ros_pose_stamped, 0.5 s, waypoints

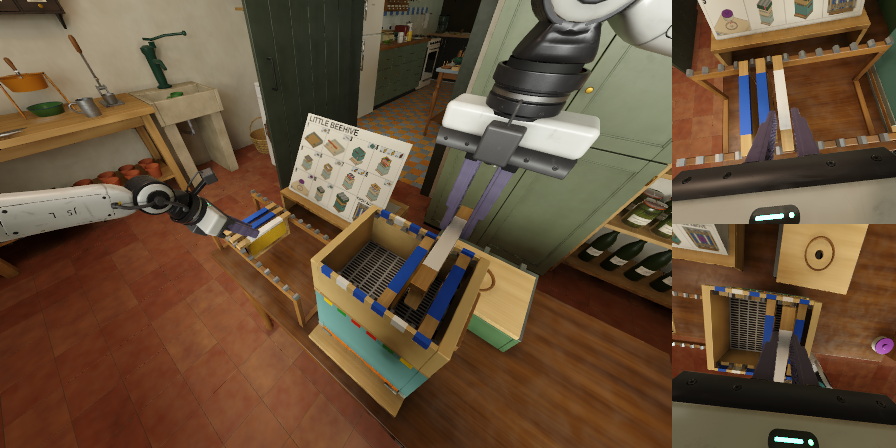R 398 -186 410, 0 0 -100, -64 -76 0, 19. L 598 244 192, 44 -37 -82, -64 -77 0, 25. Base. Camera 152 0 649, 72 0 -69, 0 -100 0
right_pose: {position: {x: 0.3977, y: -0.1858, z: 0.4099}, orientation: {x: -0.939, y: 0.343, z: -0.002, w: 0.002}}
right_gripper: {position: 0.0189}
left_pose: {position: {x: 0.5983, y: 0.2439, z: 0.1921}, orientation: {x: 0.896, y: -0.324, z: 0.285, w: 0.103}}
left_gripper: {position: 0.0249}
base: {forward: 0.0000, left: 0.0000, turn_left: 0.000}

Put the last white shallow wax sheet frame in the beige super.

right_pose: {position: {x: 0.3980, y: -0.1853, z: 0.3784}, orientation: {x: -0.939, y: 0.343, z: 0.006, w: 0.000}}
right_gripper: {position: 0.0004}
left_pose: {position: {x: 0.5981, y: 0.2444, z: 0.1754}, orientation: {x: 0.897, y: -0.323, z: 0.286, w: 0.102}}
